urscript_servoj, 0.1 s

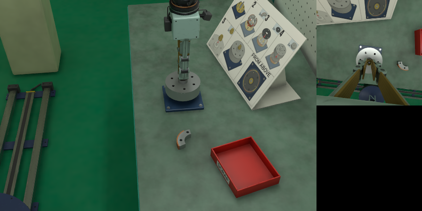R joints -11 50 90 0 40 -168, 881 165 128, 0 0 -100, -1 -100 0, 18. Torso joints 204. Camera 725 -929 999, 4 73 -68, 100 -9 -3
servoj([-0.1923, 0.8741, 1.5627, -0.0021, 0.7026, -2.9388])
rq_move(229)
set_torso([0.204])

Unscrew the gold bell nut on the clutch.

servoj([-0.1928, 0.8742, 1.5625, -0.0021, 0.7032, -2.9377])
rq_move(255)
